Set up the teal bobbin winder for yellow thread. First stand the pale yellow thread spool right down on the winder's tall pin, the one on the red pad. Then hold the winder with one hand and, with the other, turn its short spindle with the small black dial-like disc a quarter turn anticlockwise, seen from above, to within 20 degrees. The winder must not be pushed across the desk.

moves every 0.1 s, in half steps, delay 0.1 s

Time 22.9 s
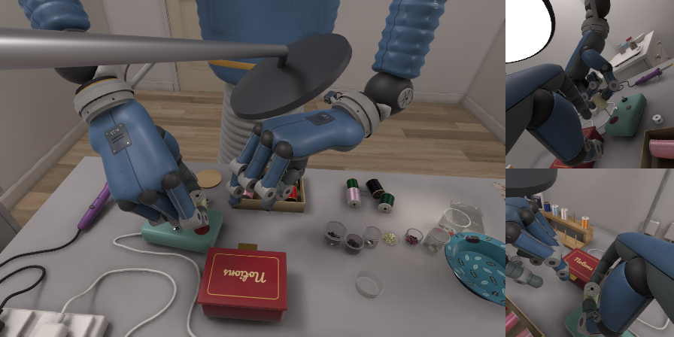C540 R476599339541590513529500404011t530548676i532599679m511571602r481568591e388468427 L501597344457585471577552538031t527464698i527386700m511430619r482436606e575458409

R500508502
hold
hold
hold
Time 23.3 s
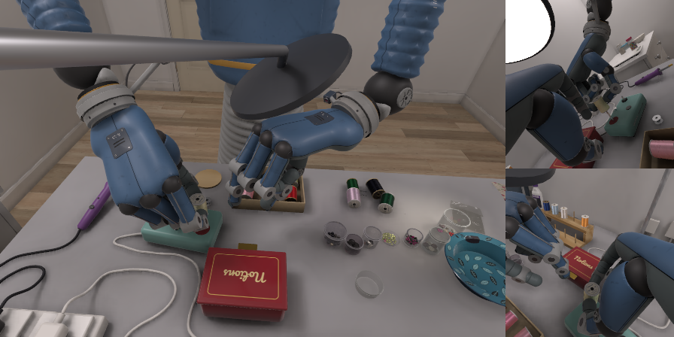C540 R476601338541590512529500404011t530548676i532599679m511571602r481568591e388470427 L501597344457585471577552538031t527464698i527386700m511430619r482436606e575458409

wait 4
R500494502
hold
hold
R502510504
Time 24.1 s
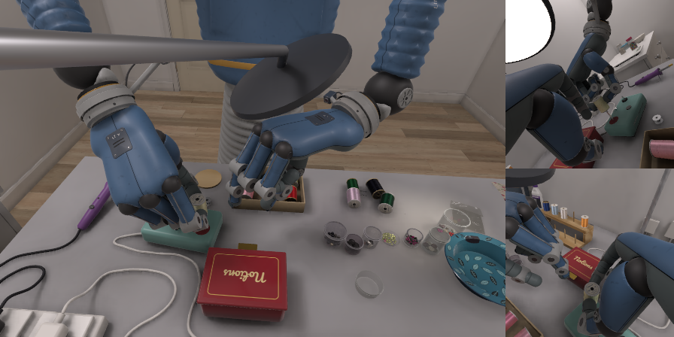C540 R476601338541590512529500404011t530548676i532599679m511571602r481568591e388470427 L501597344457585471577552538031t527464698i527386700m511430619r482436606e575458409

R502524504
R502536504
R502540502
R500538502
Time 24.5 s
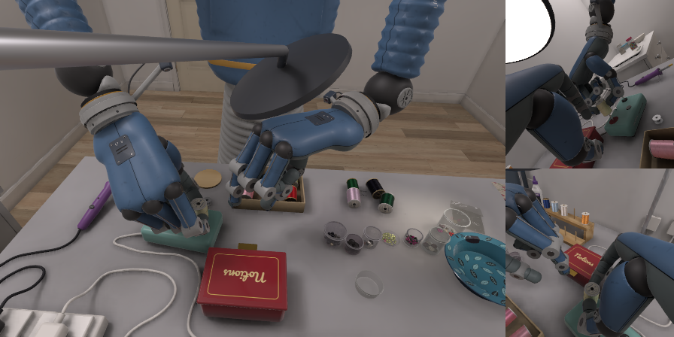C540 R476605339541590513529500404011t530548676i532599679m511571602r481568591e388473427 L501597344457585471577552538031t527464698i527386700m511430619r482436606e575458409

R500534502t502508498i502490495m500501499r500501499
R502526504
R500518502
hold
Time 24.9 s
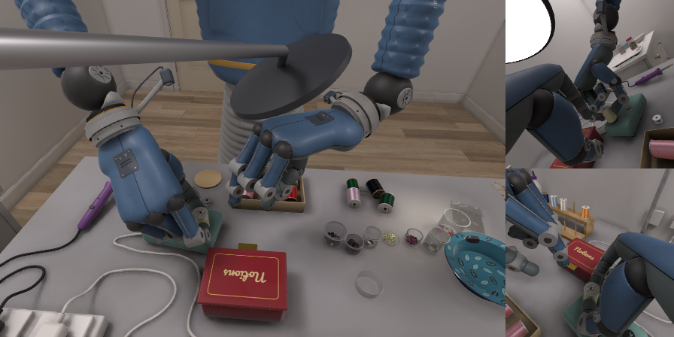C540 R476611338541590513529500404012t530548676i532599679m511572601r481569590e388479427 L501597344457585471577552538031t527464698i527386700m511430619r482436606e575458409

hold
hold
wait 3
Rt500504499i500495498 Lt500491500i501509500
Rt500500501i500499500 Lt499487500i501513500
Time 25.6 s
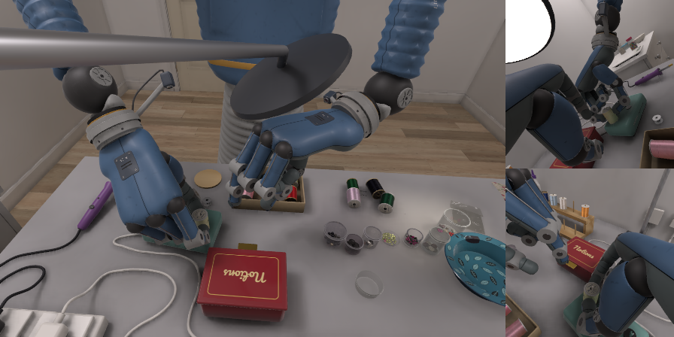C540 R476612338541590512529500404012t531548676i533598679m511572601r481569590e388480427 L501597344457585471577552538031t527464698i527386700m511430619r482436606e575458409

R504496502t500498500i500501500 Lt499488500i501513500
R500494502t500497500i500503500 L500498504500502500500t500499500i500502500
R478486498t500496500i500504500 L489506507500512496500t501496499i501505499m500500498r500500498
R451480494498502504500t500492502i499510500m500499505r500498504 L477512512497526492500t500496500i500504500m500500501r500500501
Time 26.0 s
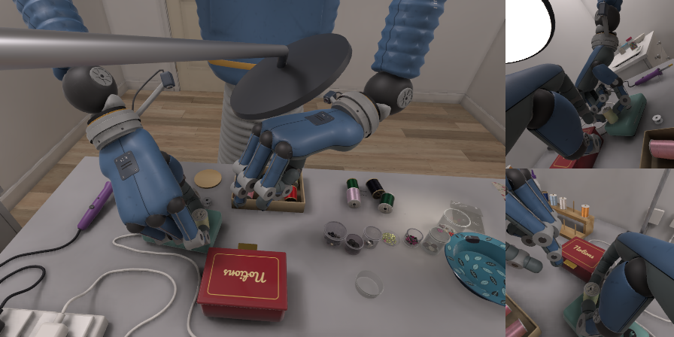C540 R476612338541590512529500404015t531545676i532600679m511572601r481569590e388480427 L501597344457585471577552538012t526452698i528398700m511430619r482436606e575458409

R426476502497508510500t500495500m500499509r500497509 L465518515497536488500t500496500m500500501r500500501
R417480517496516518500t499499499i499505499m500499509r500497512 L463520517497540486500t500501500i500499500m500500501r500500501
R420488531494522525500m500500510r500498510 L463520517497540484500t500496499i501505499m500500498r500500498
R431492534495524531500m500500509r500499507 L464522519497540486500t500499500i500501500m500500499r500500499
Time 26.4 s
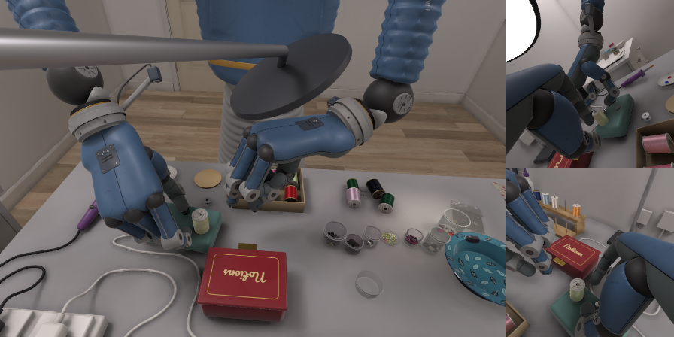C540 R466610338538592509525500403025t530539676i531610679m511571609r481566598e385474429 L496600346457587477585548523008t527450698i529402700m511430620r482436607e570461409

R448494529495524533500m500499508r500499504 L461530515497534488500i500500501
R466494519495522535500r500500503 L459538512497526492500m500500501r500500501
R479494514495524535500 L464544507497514494500i500499500
R485496511495524537500 L470538505
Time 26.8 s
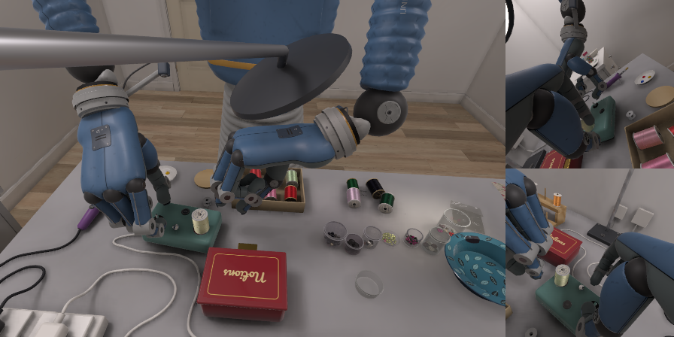C540 R455609343522597499509497400023t530541676i531609678m511570619r482564606e401453425 L489606349460590486591541503007t527449698i529402701m511430619r482436606e560470409

R489496511495524537500 L484528503
R491494509495522535500 L494518503498498500500
R495494506496516526500 L500510504
hold
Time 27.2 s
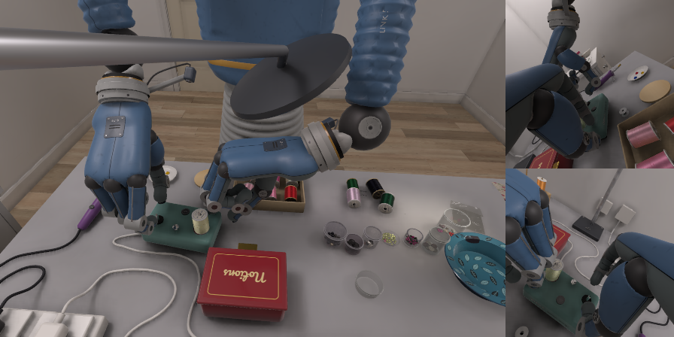C540 R452609344507600495497495400023t530541676i531609678m511570619r481565606e422446422 L486612349460591486591540501007t527449698i529402700m511430620r482436606e558473409

R498498502 L500502502
L500502502
R498498502
hold
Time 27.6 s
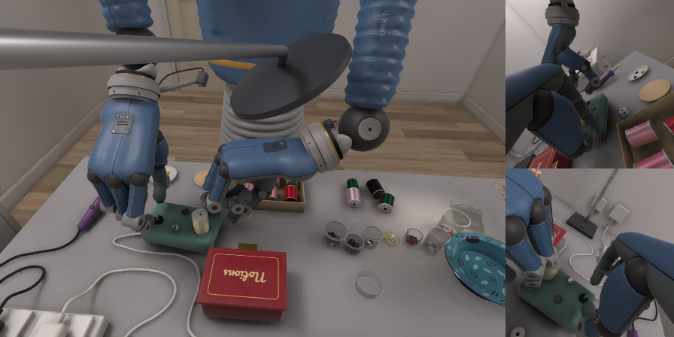C540 R451609344500600493494493400023t530541676i531609678m511570619r481565606e433444421 L486612349460590486591541501007t527449698i529402700m511430620r482436606e558474409

Li499499500
R502498502t500505500i500496500
R504512502500500502500t500506500
R504526502i500496500
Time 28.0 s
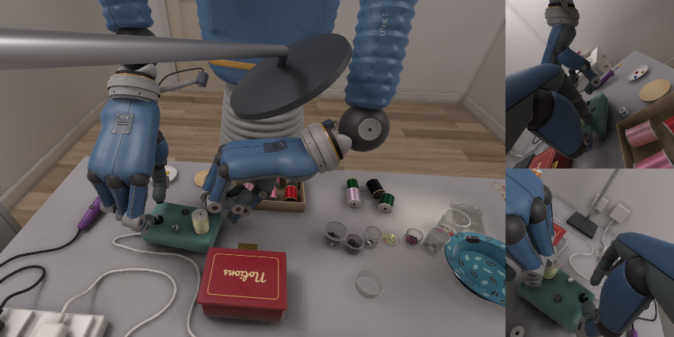C540 R451609344500600494494494400020t530543676i531607678m511570619r481565606e433444421 L486612349459590486591541501007t527449698i529402700m511430620r482436606e558474409

R504532502t500499500i500500501
R502524502500498500500t500500499i500498500m500500498r500500498
R500510500t500498500i500499500m500500501r500499500
Rt500501500i500497499m500500499r500500499
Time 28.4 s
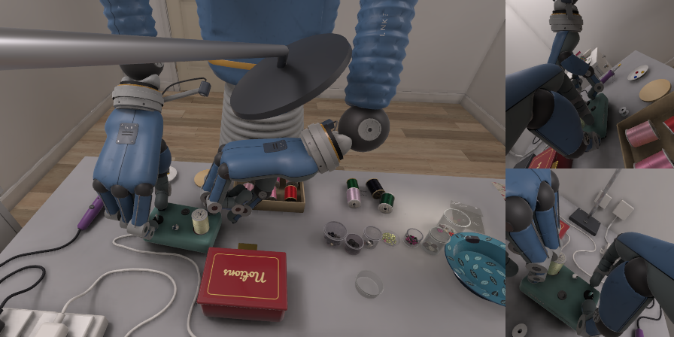C540 R451614344499600494494494400016t530545675i531605678m511570618r481565605e435448420 L486612349459590486591541501007t527449698i529402700m511430620r482436606e558474409

R500498502t499502501i500498500m500500501r500500501
Rt500502500 Li499500500
Rt500502500
Ri500498500
Rt500504500i501495500
